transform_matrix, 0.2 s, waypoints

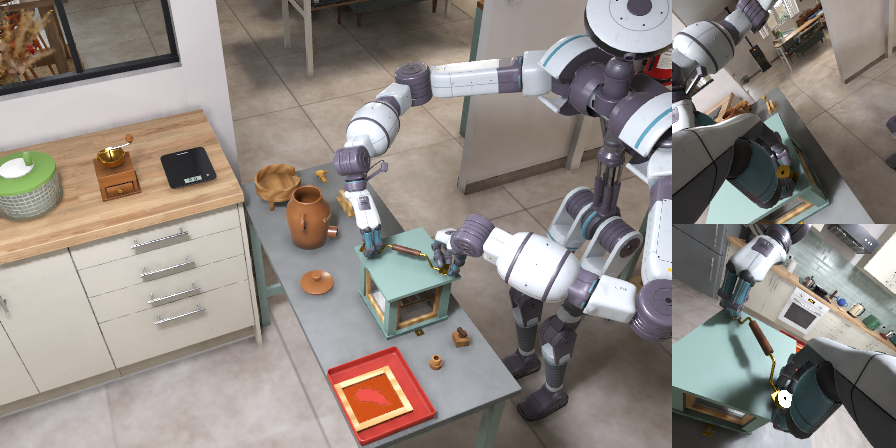R 735 -81 226, 0 0 -100, 15 99 0, 34, tips 21 31 153, 34 86 155, 9 86 154. L 563 93 224, 1 0 -100, -1 100 0, 17, tips 21 -41 153, 34 -77 154, 8 -79 153. Base. Camera 1320 1166 1514, -27 -70 -66, -93 37 -1
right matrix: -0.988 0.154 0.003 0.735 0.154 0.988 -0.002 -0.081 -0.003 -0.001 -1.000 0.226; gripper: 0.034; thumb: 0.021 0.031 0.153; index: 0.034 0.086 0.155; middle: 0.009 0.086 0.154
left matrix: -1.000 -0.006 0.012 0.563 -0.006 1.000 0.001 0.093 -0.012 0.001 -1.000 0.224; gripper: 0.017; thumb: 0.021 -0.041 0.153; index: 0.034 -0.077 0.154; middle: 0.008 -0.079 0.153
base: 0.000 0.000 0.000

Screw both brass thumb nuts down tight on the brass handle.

right matrix: -0.976 -0.216 -0.006 0.735 -0.216 0.976 -0.002 -0.080 0.007 -0.001 -1.000 0.226; middle: 0.009 0.086 0.155
left matrix: -0.931 0.365 0.005 0.563 0.365 0.931 0.005 0.092 -0.003 0.007 -1.000 0.223; gripper: 0.003; thumb: 0.024 -0.060 0.146; index: 0.032 -0.065 0.150; middle: 0.008 -0.071 0.150
